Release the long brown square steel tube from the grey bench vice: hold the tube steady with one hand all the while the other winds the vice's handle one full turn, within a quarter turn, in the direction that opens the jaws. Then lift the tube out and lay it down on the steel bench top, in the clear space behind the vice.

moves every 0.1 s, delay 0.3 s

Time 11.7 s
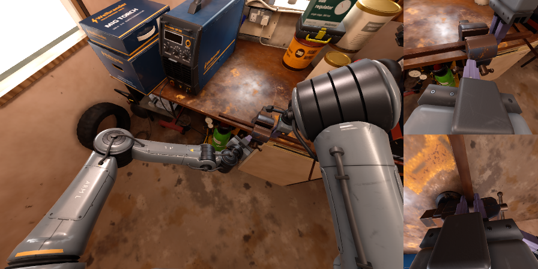C562 R592649328501600500458500409017e548536282 L557643319564542564568508427000e435591288

R500478501 L472485507e471487499
R499476501 L472486509e471490497
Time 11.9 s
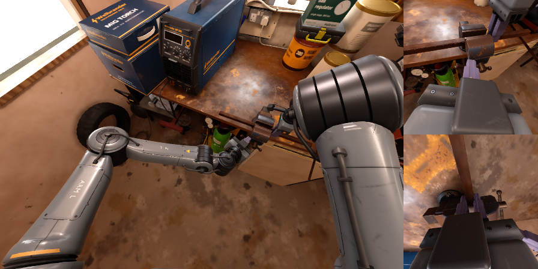C562 R592646328501600500459500409017e548534281 L553640317564542564568508427000e430590288

R499475500 L475488508e474489497
R500479500 L482491506e481492497
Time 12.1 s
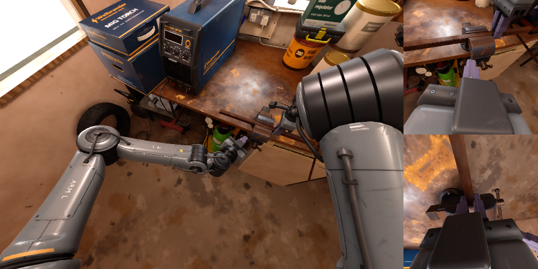C562 R592641328501600500459501409017e547531279 L547636318564542564568508427000e423587288

R501485501 L489495504
R501491501 L496498502
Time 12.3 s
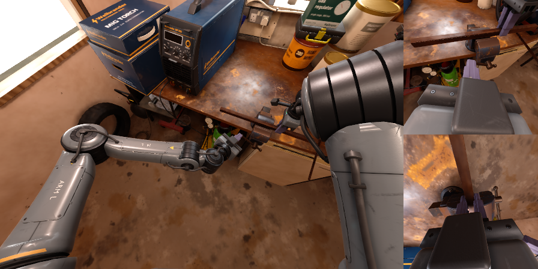C562 R592636328501600500459501409017e547528278 L541633319564542564568508427000e417584287

hold
hold
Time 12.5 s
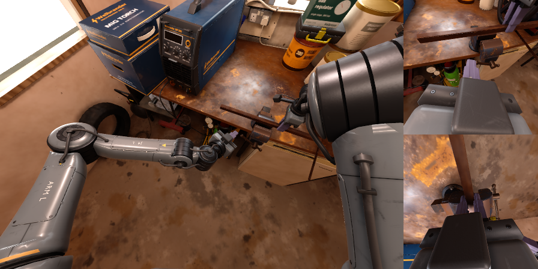C562 R592632328501600500459501409017e547526277 L537632321564542564568508427000e414584286

R500499500500500502500
hold
